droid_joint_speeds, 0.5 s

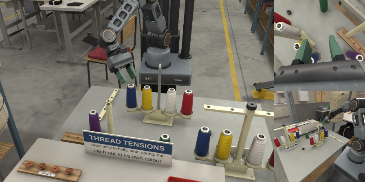R joints 26 22 96 52 60 80, 568 -101 1040, 46 53 -71, 75 -67 -1, 44. Torso joints 462. Camera 1496 58 1566, -84 -11 -53, -12 99 -2

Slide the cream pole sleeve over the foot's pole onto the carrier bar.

[-0.04, 0.67, -1.16, -0.20, 0.12, 0.63, 0.53, 0.000]
